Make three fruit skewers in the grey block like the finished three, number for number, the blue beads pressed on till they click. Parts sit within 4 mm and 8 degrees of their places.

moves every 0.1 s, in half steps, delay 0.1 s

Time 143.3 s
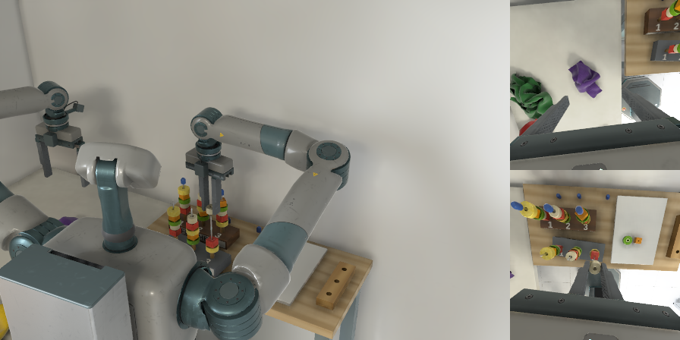C529 R470723591500600500583500445026e544664550 L361717623500600500591500459128e300647564

R500534500e499516506
R502558500
R502574498
R501584496
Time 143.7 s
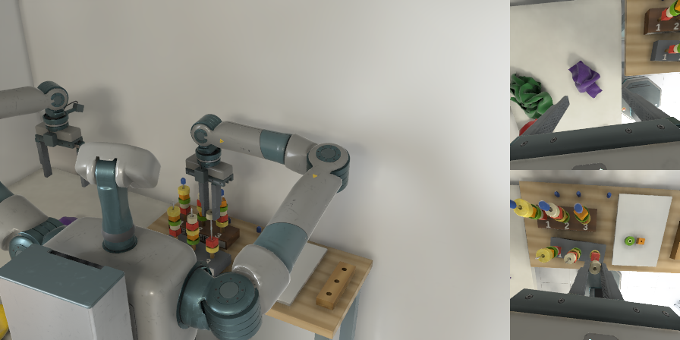C529 R470731592500600500583500445026e545668551 L361717624500600500591500459128e300647564

R499582496
R500566498
R500548498
R502528498
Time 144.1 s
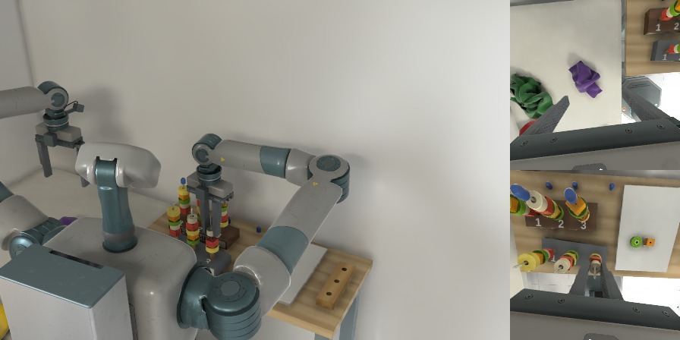C529 R470744592500600500583500445026e545675553 L361717624500600500591500459128e300647564

R502516498
R502506498
R502502498500500502513
hold
